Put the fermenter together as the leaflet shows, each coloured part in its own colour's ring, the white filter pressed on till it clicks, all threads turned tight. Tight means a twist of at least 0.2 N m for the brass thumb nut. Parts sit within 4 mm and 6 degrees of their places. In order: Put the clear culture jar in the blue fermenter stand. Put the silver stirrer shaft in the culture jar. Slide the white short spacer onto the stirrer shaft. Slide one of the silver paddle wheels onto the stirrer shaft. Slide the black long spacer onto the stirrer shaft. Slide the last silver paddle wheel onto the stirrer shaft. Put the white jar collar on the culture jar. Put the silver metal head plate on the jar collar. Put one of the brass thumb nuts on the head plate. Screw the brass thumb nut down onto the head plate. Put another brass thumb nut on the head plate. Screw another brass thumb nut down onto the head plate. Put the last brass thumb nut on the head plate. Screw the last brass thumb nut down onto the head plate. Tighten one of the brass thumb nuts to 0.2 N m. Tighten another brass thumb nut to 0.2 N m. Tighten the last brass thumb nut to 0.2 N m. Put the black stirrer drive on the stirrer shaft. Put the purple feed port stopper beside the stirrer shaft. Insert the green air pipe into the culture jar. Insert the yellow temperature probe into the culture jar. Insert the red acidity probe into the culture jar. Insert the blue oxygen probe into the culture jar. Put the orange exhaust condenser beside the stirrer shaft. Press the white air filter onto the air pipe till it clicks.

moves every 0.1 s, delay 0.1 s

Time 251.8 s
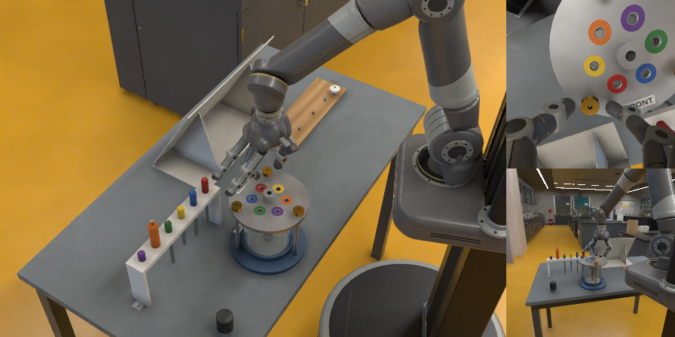C546 R507800545500600500421500438040t500467676i530625656m500531678r470626655e584670539

R501500500501451500500
R501500499500451500500
R500500500500451500500
R500500501500451500500
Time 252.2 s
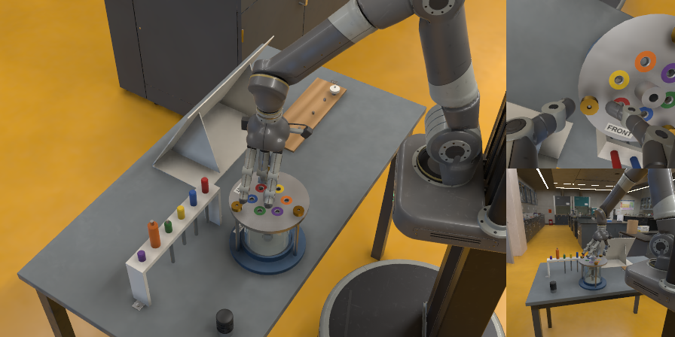C546 R507800545500600500486500401040t500467676i530625656m500531678r470626655e584670540

R500500500500452499500
R500500500500467500500
R500500500500487500500
hold
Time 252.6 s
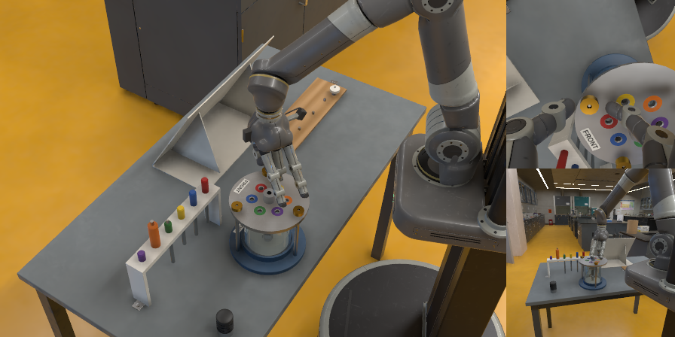C546 R507800545500600500550500413040t500467676i530625656m500531678r470626655e584670542

hold
Rt500502500m500496500
Rt500508500m500487498
Rm500487498
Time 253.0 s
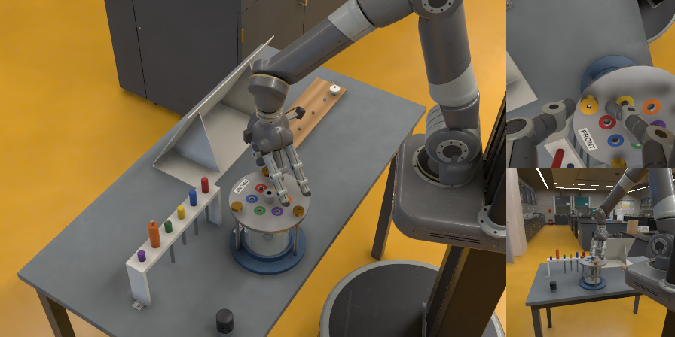C546 R507800545500600500552500414037t500468676i530625656m500529678r470626655e584670542

Rm500487497
Rm500488497
Rt500503500m500487496
Rt500505500
Rt500507500
Rt500509499
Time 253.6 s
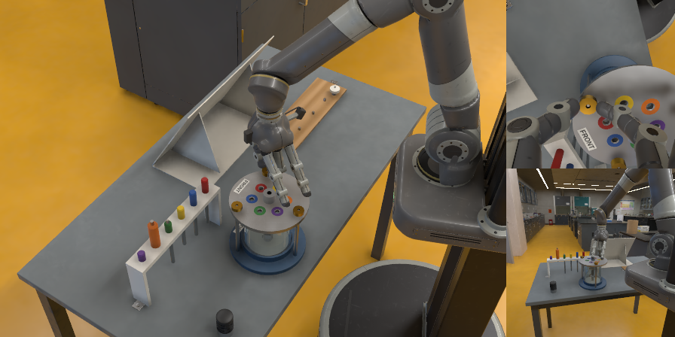C546 R507800545500600500551500414020t500474677i530625656m500518677r470626655e584670542

Rt500510498
Rt500511497
hold
R500501500500503500500
R500501500500521500500
R500501500500539500500
